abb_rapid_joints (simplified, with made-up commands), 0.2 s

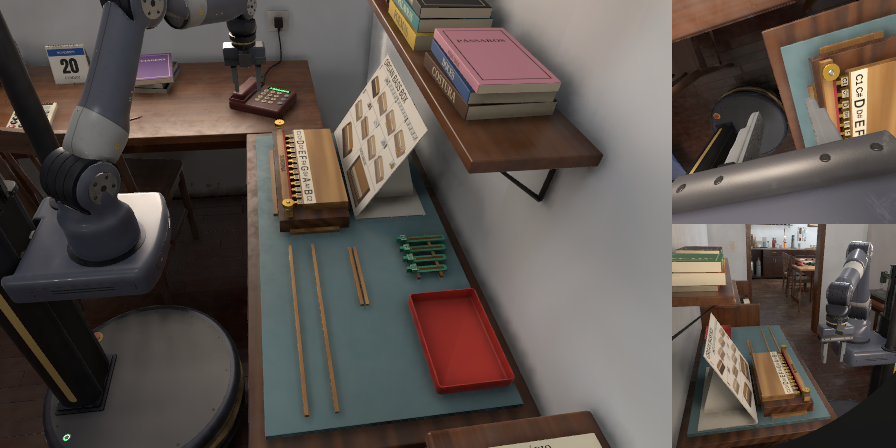R joints -55 45 56 0 79 143, 380 458 213, 1 -1 -100, 100 5 1, 50. Torso joints 475. Base. Camera 444 -788 830, 12 72 -68, 99 -13 4
MoveAbsJ [-55.2,44.6,56.5,-0.5,79.1,142.6], v10, fine, tool0;
g_MoveTo 50.0;
Set_torso [474.7];
Set_base [0.0,0.0,0.0];

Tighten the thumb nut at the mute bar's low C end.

MoveAbsJ [-55.6,43.9,56.8,-0.4,79.6,143.0], v40, fine, tool0;
Set_base [0.1,0.2,0.0];
